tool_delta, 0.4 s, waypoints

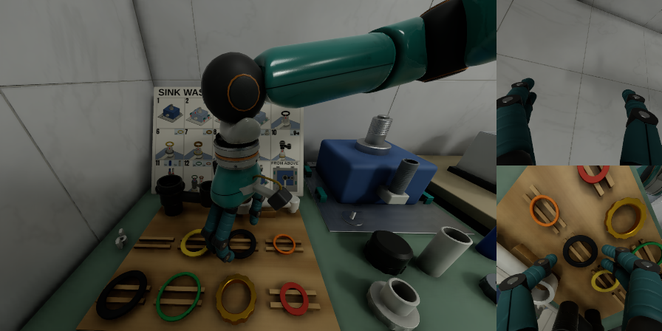R -14 249 205, 1 100 0, -60 1 -80, 66, tips 0 -42 146, 12 41 147, -12 41 147. L -145 -622 118, -77 10 63, 20 97 10, 126, tips 0 75 145, 12 -74 147, -12 -74 147. Base. Head -27 29. Camera 280, 0 48 88, 100 0 0

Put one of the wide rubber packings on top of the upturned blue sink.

R500501524500500500501t500500500i500500500m500500500 L500500500 B500500500
